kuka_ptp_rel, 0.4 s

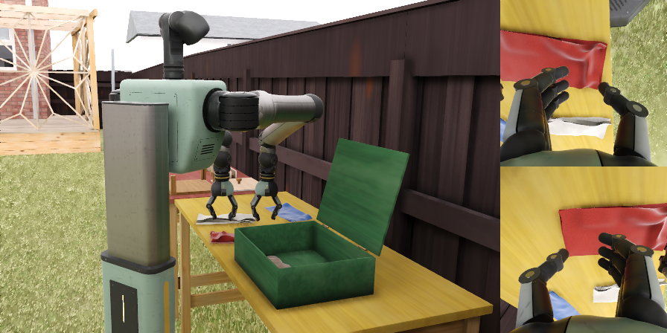R joints 92 13 -120 87 -60 4 38, 524 -55 100, -2 2 -100, -60 80 3, 46, tips 0 -33 145, 23 31 147, 0 31 147, -23 31 147. L joints 92 22 -120 111 -61 -9 124, 426 88 99, 1 -1 -100, -60 80 -2, 46, tips 0 32 145, 23 -31 147, 0 -31 146, -23 -31 147. Torso joints 853. Base. Camera -1042 -1011 634, 82 54 -18, 55 -83 1

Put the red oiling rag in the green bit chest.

R: PTP_REL {A1 -3.17, A2 -1.83, A3 -3.19, A4 -4.85, A5 4.10, A6 0.26, A7 -2.12}
R: GRIP(46.2)
L: PTP_REL {A1 -3.69, A2 -1.13, A3 -2.44, A4 -4.31, A5 3.72, A6 -2.12, A7 -3.24}
L: GRIP(45.4)
SET_torso({t1 -1.0})
